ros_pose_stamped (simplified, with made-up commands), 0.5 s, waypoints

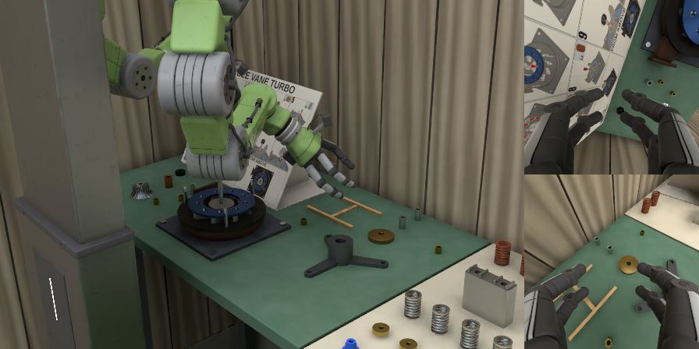R 461 -125 125, 55 -49 -68, -71 -71 -6, 68, tips 18 -42 147, 18 43 147, -18 43 147, -18 -42 147. L 426 286 186, 0 0 -100, -96 -27 0, 25, tips 19 21 147, 18 -20 147, -18 -21 147, -18 21 147. Base. Camera -580 -1169 773, 56 72 -40, 78 -62 -3
right_pose: {position: {x: 0.4610, y: -0.1250, z: 0.1248}, orientation: {x: 0.842, y: -0.362, z: 0.379, w: 0.125}}
right_gripper: {position: 0.0685}
right_thumb: {thumb_x: 0.0185, thumb_y: -0.0419, thumb_z: 0.1468}
right_index: {index_x: 0.0184, index_y: 0.0426, index_z: 0.1467}
right_middle: {middle_x: -0.0184, middle_y: 0.0428, middle_z: 0.1469}
right_ring: {ring_x: -0.0184, ring_y: -0.0420, ring_z: 0.1467}
left_pose: {position: {x: 0.4261, y: 0.2859, z: 0.1862}, orientation: {x: 0.798, y: -0.603, z: 0.000, w: 0.001}}
left_gripper: {position: 0.0250}
left_thumb: {thumb_x: 0.0188, thumb_y: 0.0208, thumb_z: 0.1466}
left_index: {index_x: 0.0184, index_y: -0.0202, index_z: 0.1469}
left_middle: {middle_x: -0.0184, middle_y: -0.0207, middle_z: 0.1468}
left_ring: {ring_x: -0.0184, ring_y: 0.0205, ring_z: 0.1468}
base: {forward: 0.0000, left: 0.0000, turn_left: 0.000}

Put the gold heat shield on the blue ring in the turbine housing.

right_pose: {position: {x: 0.4924, y: -0.2126, z: 0.0658}, orientation: {x: 0.788, y: -0.281, z: 0.517, w: 0.182}}
right_gripper: {position: 0.0686}
right_thumb: {thumb_x: 0.0184, thumb_y: -0.0416, thumb_z: 0.1468}
right_index: {index_x: 0.0184, index_y: 0.0425, index_z: 0.1467}
right_ring: {ring_x: -0.0184, ring_y: -0.0416, ring_z: 0.1468}
left_pose: {position: {x: 0.4261, y: 0.2859, z: 0.1861}, orientation: {x: 0.798, y: -0.603, z: 0.000, w: 0.001}}
left_gripper: {position: 0.0247}
left_index: {index_x: 0.0184, index_y: -0.0203, index_z: 0.1468}
left_middle: {middle_x: -0.0184, middle_y: -0.0208, middle_z: 0.1468}
left_ring: {ring_x: -0.0184, ring_y: 0.0206, ring_z: 0.1468}
base: {forward: -0.0001, left: 0.0000, turn_left: 0.000}
